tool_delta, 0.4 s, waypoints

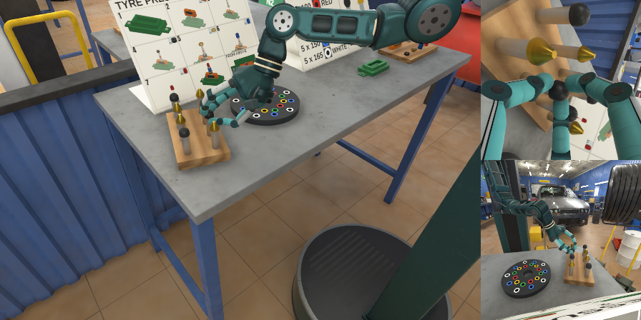R -73 377 591, -81 59 1, -47 -66 58, 18, tips 0 -18 153, 12 7 152, -17 10 153. Base. Camera 464, -1 66 75, 100 1 0

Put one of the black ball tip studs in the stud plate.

R510514488500500500485t500509496i492495495m512492494 B500500500
